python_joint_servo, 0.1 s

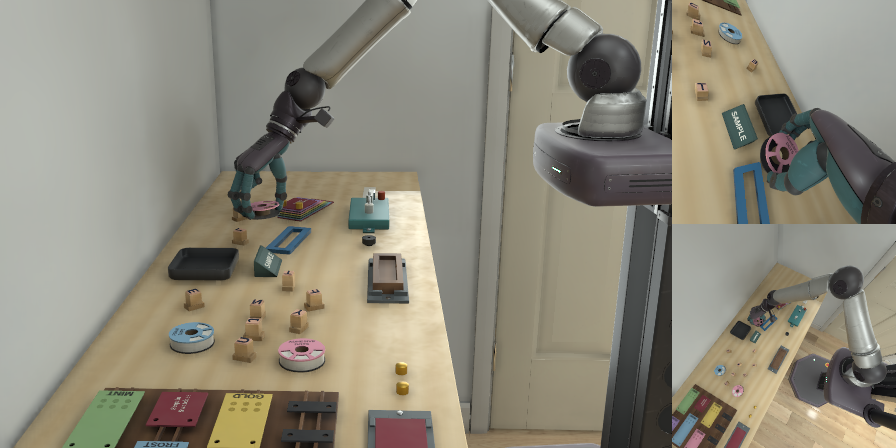R joints 36 56 22 82 29 26 -84, 637 -113 89, -1 0 -100, 84 54 -1, 51, tips 15 13 124, 24 78 125, 6 79 125, -10 43 56, -22 42 51. Torso joints 731. Base. Camera 580 1262 516, -5 -95 -32, -100 6 -1
arm.servo_j([0.620, 0.985, 0.390, 1.439, 0.512, 0.457, -1.458])
arm.gripper.move(0.051)
arm.move_thumb(0.015, 0.013, 0.124)
arm.move_index(0.024, 0.078, 0.125)
arm.move_middle(0.006, 0.079, 0.125)
arm.move_ring(-0.010, 0.043, 0.056)
arm.move_little(-0.022, 0.042, 0.051)
torso.move(0.731)
base.move(0.000, 0.000, 0.000)

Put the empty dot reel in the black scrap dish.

arm.servo_j([0.444, 1.070, 0.326, 1.229, 0.476, 0.520, -1.336])
arm.gripper.move(0.036)
arm.move_thumb(0.016, 0.024, 0.123)
arm.move_index(0.023, 0.072, 0.124)
arm.move_middle(0.006, 0.071, 0.123)
arm.move_little(-0.021, 0.042, 0.051)
